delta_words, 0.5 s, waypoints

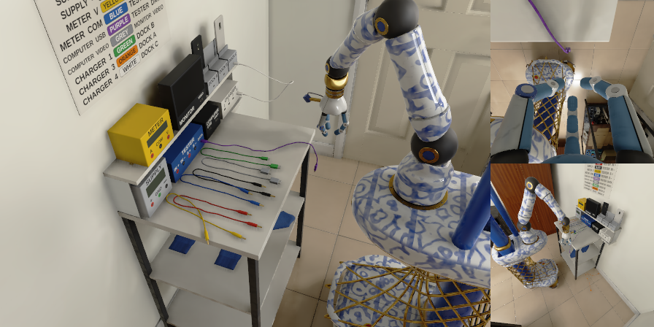R 262 867 1116, 1 100 1, 79 -1 61, 29, tips 0 -22 147, 20 11 147, -19 12 147. Base. Camera 1749, -3 67 74, 100 4 0

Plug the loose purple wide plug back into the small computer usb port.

R right 30 down 36 near 8 tipaway 2 ccw 29 tipright 1 close 1t500500500i500500500m500500500
